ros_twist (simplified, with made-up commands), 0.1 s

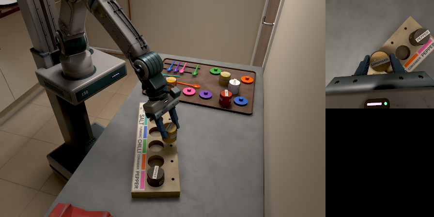R 693 -112 110, 39 -3 -92, -7 -100 0, 50. Base. Camera 1032 -592 679, -47 61 -63, 80 60 -1

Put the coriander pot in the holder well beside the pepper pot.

twist: {linear: {x: 0.010, y: -0.228, z: -0.042}, angular: {x: -0.02, y: -0.02, z: -0.21}}
gripper: {position: 0.040}
cmd_vel: {linear: {x: 0.000, y: 0.000}, angular: {z: 0.00}}
